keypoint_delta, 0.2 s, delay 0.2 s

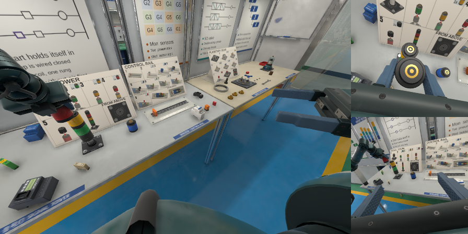R 239 146 223, -86 15 49, 50 4 86, 110. L -383 230 313, -35 78 52, 82 -1 57, 49. Base. Camera 489, 0 64 77, 100 0 0

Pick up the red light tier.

R500500500 L474506537492500494508500506 B500500500
